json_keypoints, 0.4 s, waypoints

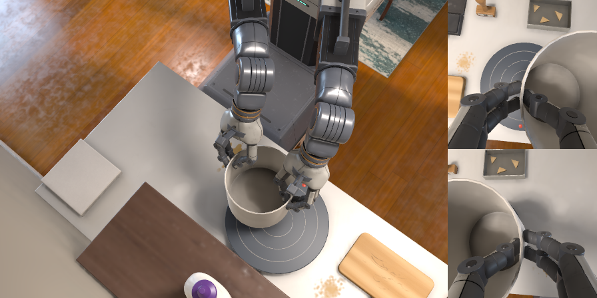R 605 278 186, 41 10 -91, 7 -99 -7, 0, tips 0 -7 144, 12 7 146, -12 6 145. L 599 427 188, 41 2 -91, 5 -100 0, 0, tips 0 6 144, 12 -6 146, -12 -7 145. Camera 857 511 1177, -25 -25 -94, -63 78 -5
{"right": {"points": [555.6, 266.3, 294.2, 604.6, 287.7, 186.3, 606.1, 267.8, 184.9], "thumb": [0.0, -6.7, 144.1], "index": [11.5, 6.8, 145.7], "middle": [-11.5, 5.8, 145.3]}, "left": {"points": [550.6, 424.6, 297.1, 600.0, 417.4, 187.5, 599.0, 437.4, 187.6], "thumb": [0.0, 5.7, 144.2], "index": [11.5, -6.2, 145.6], "middle": [-11.5, -6.6, 145.3]}}

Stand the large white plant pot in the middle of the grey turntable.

{"right": {"points": [580.1, 316.9, 281.6, 626.3, 344.2, 173.8, 630.1, 324.6, 172.3], "thumb": [0.0, 16.2, 129.5], "index": [11.5, -11.5, 135.9], "middle": [-11.5, -11.4, 135.8]}, "left": {"points": [557.5, 475.8, 283.3, 607.7, 474.6, 173.9, 604.3, 494.3, 173.9], "thumb": [0.0, -17.5, 129.8], "index": [11.5, 12.0, 136.0], "middle": [-11.5, 11.6, 135.8]}}
